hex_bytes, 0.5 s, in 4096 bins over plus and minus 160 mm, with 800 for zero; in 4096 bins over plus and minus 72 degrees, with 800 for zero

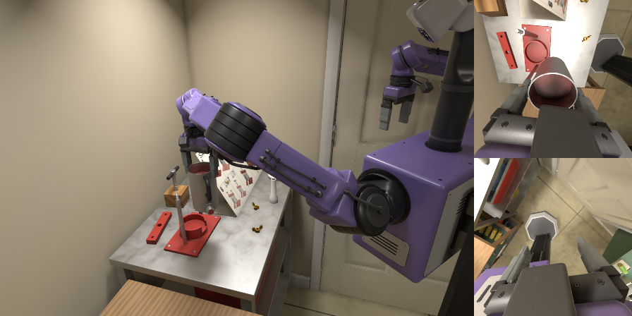R 501 344 919, 0 100 0, 86 0 51, 94. L -136 424 803, 0 100 0, 90 0 -43, 86. Base. Camera 722, -3 43 90, 100 6 0

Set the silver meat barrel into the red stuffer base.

8008008008008008000008C05E47D07FE80150731D800800800
